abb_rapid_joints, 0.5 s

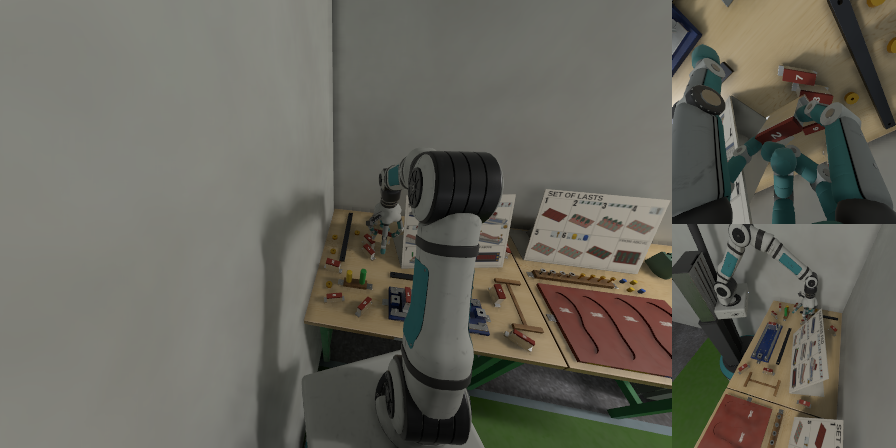R joints 16 26 100 -5 50 13, 592 -166 934, 5 -8 -100, 90 -43 8, 80, tips 0 -107 138, 35 -11 148, -9 -12 117, 13 -18 91, -33 -12 148. Torso joints 623. Base. Camera 23 167 1574, 70 -16 -69, -23 -97 0
MoveAbsJ [15.8,25.8,100.1,-4.7,50.3,12.8], vmax, fine, tool0;
g_MoveTo 80.1;
Set_thumb [0.0,-107.3,138.2];
Set_index [35.0,-10.9,148.0];
Set_middle [-8.7,-12.3,117.1];
Set_ring [12.5,-17.7,90.5];
Set_little [-33.4,-11.6,148.3];
Set_torso [623.1];
Set_base [0.0,0.0,0.0];

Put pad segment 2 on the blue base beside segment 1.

MoveAbsJ [26.9,21.3,109.1,2.0,56.8,30.9], vmax, fine, tool0;
g_MoveTo 81.3;
Set_thumb [0.0,-107.0,138.6];
Set_index [19.4,-9.2,143.0];
Set_middle [-10.2,-14.2,113.0];
Set_ring [12.2,-16.8,93.1];
Set_little [-18.7,-9.3,143.2];
Set_base [-0.1,0.0,0.0];
